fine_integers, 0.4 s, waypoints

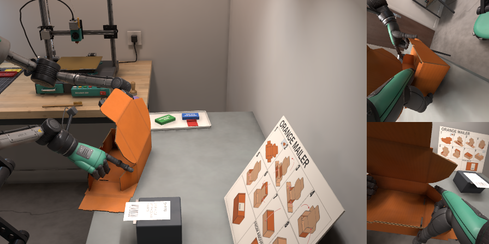R 490 -107 905, 18 44 -88, 92 -38 0, 86, tips 18 -13 123, 24 144 97, 6 34 78, -9 31 73, -19 32 69. L 579 111 883, 49 -8 -87, 26 96 6, 8, tips 15 -39 121, 21 -62 123, 4 -63 123, -12 -65 121, -27 -67 109. Base. Camera 691 -1222 1571, 4 91 -41, 100 -4 -1
49017,-10737,90458,-23353,-15629,-5799,8628,1764,-1256,12276,2374,14378,9697,604,3365,7845,-869,3080,7290,-1924,3215,6880,57896,11057,88350,3708,25991,-169,848,1538,-3877,12072,2088,-6192,12337,400,-6257,12339,-1243,-6484,12145,-2737,-6723,10922,0,0,0

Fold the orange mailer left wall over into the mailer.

49060,-10701,90374,-23376,-15610,-5775,8339,1849,-1079,12386,2322,14333,9787,601,3357,7845,-898,3085,7314,-1795,3231,6846,57971,11401,88306,3718,25992,-162,0,1662,-4848,11767,2063,-5017,11997,400,-5820,12321,-1243,-5984,12145,-2737,-6123,10922,-3,1,0
